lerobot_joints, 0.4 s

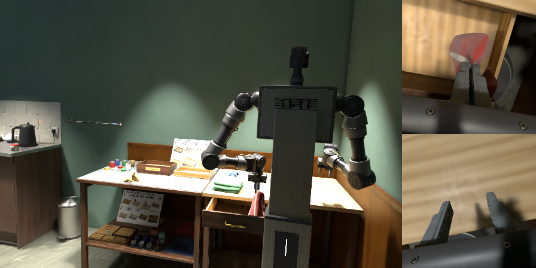R joints 2 16 -31 121 43 -90 -10, 458 -225 981, 47 2 -88, 4 -100 0, 48. L joints -5 33 -63 124 30 -89 40, 249 183 881, 19 1 -98, 5 -100 0, 3. Torso joints 944. Base. Camera -1463 43 1423, 95 29 -12, 29 -96 3
{"right_j1.pos": 2.2, "right_j2.pos": 16.0, "right_j3.pos": -30.9, "right_j4.pos": 121.2, "right_j5.pos": 42.7, "right_j6.pos": -90.5, "right_j7.pos": -10.5, "right_grip.pos": 44, "left_j1.pos": -5.1, "left_j2.pos": 32.7, "left_j3.pos": -62.8, "left_j4.pos": 124.4, "left_j5.pos": 30.0, "left_j6.pos": -88.7, "left_j7.pos": 39.9, "left_grip.pos": 3, "t1.pos": 943.9, "forward.pos": 0.0, "left.pos": 0.0, "turn_left.pos": 0.0}

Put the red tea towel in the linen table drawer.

{"right_j1.pos": 2.2, "right_j2.pos": 16.0, "right_j3.pos": -30.9, "right_j4.pos": 121.2, "right_j5.pos": 42.7, "right_j6.pos": -90.5, "right_j7.pos": -10.4, "right_grip.pos": 44, "left_j1.pos": -8.0, "left_j2.pos": 31.5, "left_j3.pos": -59.2, "left_j4.pos": 121.3, "left_j5.pos": 31.2, "left_j6.pos": -85.9, "left_j7.pos": 35.3, "left_grip.pos": 3, "t1.pos": 943.9, "forward.pos": 0.0, "left.pos": 0.0, "turn_left.pos": 0.0}
